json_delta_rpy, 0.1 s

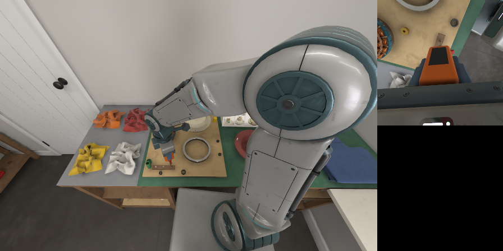R 284 280 180, 0 0 -100, -87 -49 0, 42. Base. Camera 0 158 717, 64 7 -77, 10 -99 0

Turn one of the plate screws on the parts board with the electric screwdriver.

{"arm": {"position": {"x": 0.1, "y": 0.2, "z": -0.8}, "grip": 0.29}}
